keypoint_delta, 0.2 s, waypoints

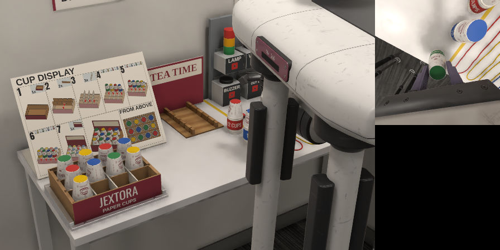R 230 761 1429, -1 100 1, 24 -1 97, 43. Base. Camera 869, -1 47 88, 100 1 0

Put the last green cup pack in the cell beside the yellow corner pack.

R450440471501499502499501494 B500500500
